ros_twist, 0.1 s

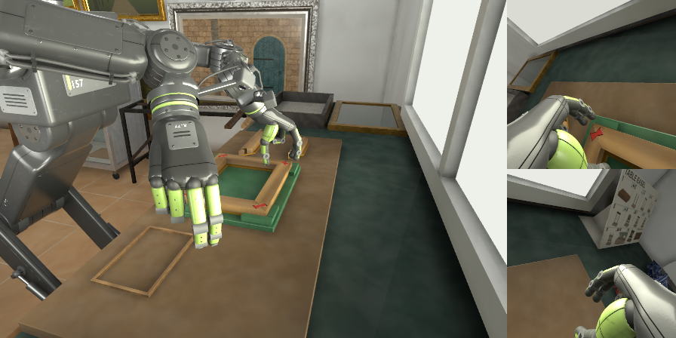R 554 -335 128, 0 0 -100, 58 -82 0, 43, tips 15 17 124, 24 76 125, 6 76 125, -10 41 66, -21 39 60. L 564 65 67, 0 0 -100, -67 -74 0, 66, tips 15 -10 124, 25 -91 125, 5 -92 125, -10 -40 66, -22 -39 59. Base. Camera 728 -651 368, -28 87 -41, 95 31 0

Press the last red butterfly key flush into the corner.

right_twist: {linear: {x: -0.004, y: 0.003, z: 0.004}, angular: {x: 0.00, y: 0.00, z: 0.00}}
right_gripper: {position: 0.043}
right_thumb: {thumb_x: 0.000, thumb_y: 0.000, thumb_z: 0.000}
right_index: {index_x: 0.000, index_y: 0.000, index_z: 0.000}
right_middle: {middle_x: 0.000, middle_y: 0.000, middle_z: 0.000}
right_ring: {ring_x: 0.000, ring_y: 0.000, ring_z: 0.000}
right_little: {little_x: 0.000, little_y: 0.000, little_z: 0.000}
left_twist: {linear: {x: -0.014, y: 0.168, z: 0.106}, angular: {x: 0.00, y: 0.00, z: 0.00}}
left_gripper: {position: 0.074}
left_thumb: {thumb_x: 0.000, thumb_y: 0.000, thumb_z: 0.000}
left_index: {index_x: 0.000, index_y: 0.115, index_z: 0.021}
left_middle: {middle_x: 0.015, middle_y: 0.110, middle_z: 0.021}
left_ring: {ring_x: 0.000, ring_y: 0.000, ring_z: 0.000}
left_little: {little_x: 0.000, little_y: 0.000, little_z: 0.000}
cmd_vel: {linear: {x: 0.003, y: 0.000}, angular: {z: 0.01}}
